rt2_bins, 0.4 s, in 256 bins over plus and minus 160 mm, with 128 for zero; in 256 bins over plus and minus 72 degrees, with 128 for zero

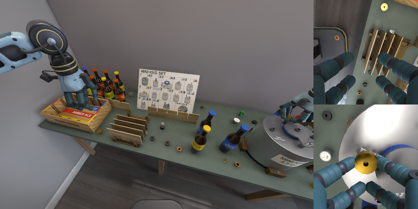R 456 -619 955, 0 0 -100, -99 -15 0, 23, tips 19 -19 131, 19 20 131, -19 7 127, -19 -7 126. L 438 262 1072, 0 0 -100, 100 0 0, 30, tips 18 23 131, 19 -23 131, -19 -23 131, -19 23 131. Base. Head 0 45. Camera 134 -1 1369, 71 0 -71, 0 -100 0

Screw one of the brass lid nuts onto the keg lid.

0 139 122 128 128 128 43 237 128 128 128 128 128 128 128 128 128 128 128 128 128 128 128 128 128 128 184 128 128 128 128 128 128 128 128 128 128 128 128 128 128 128 128 128
